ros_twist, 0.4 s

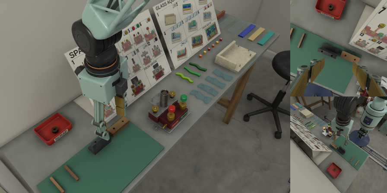R 815 3 113, 0 -1 -100, 28 -96 1, 94. Camera 408 293 753, 46 -51 -73, -74 -67 0

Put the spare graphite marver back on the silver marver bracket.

twist: {linear: {x: 0.028, y: 0.117, z: -0.035}, angular: {x: 0.00, y: 0.00, z: -0.61}}
gripper: {position: 0.094}
